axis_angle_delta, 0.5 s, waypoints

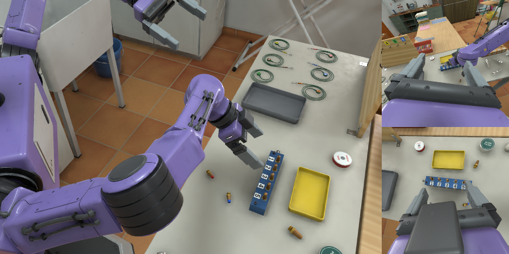R 616 -132 147, 61 -28 -74, -43 -91 0, 94. L 493 61 392, 61 -72 -32, -79 -52 -32, 94. Camera 291 -603 786, 21 66 -72, 96 -29 1

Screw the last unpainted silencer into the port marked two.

done
